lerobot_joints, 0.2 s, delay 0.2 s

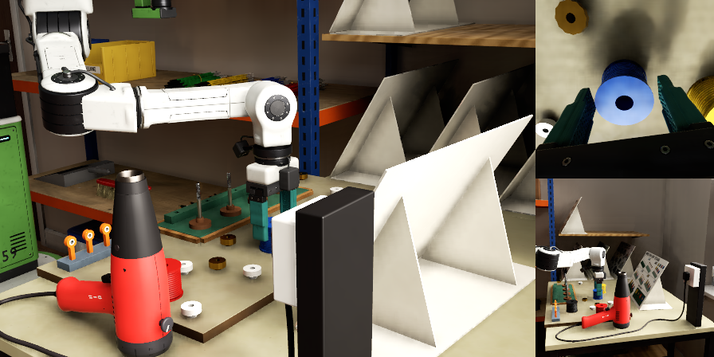R joints 41 76 -92 96 76 -89 56, 896 3 57, 0 0 -100, 1 100 0, 72. Torso joints 364. Base. Camera 1597 -908 484, -59 76 -28, 79 61 -3
{"j1.pos": 41.3, "j2.pos": 76.0, "j3.pos": -92.1, "j4.pos": 96.1, "j5.pos": 75.9, "j6.pos": -89.4, "j7.pos": 55.5, "grip.pos": 77, "t1.pos": 364.1, "forward.pos": 0.0, "left.pos": 0.0, "turn_left.pos": 0.0}

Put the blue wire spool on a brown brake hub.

{"j1.pos": 41.4, "j2.pos": 75.9, "j3.pos": -92.1, "j4.pos": 96.2, "j5.pos": 75.8, "j6.pos": -89.4, "j7.pos": 55.5, "grip.pos": 34, "t1.pos": 364.0, "forward.pos": 0.2, "left.pos": 0.0, "turn_left.pos": 0.0}
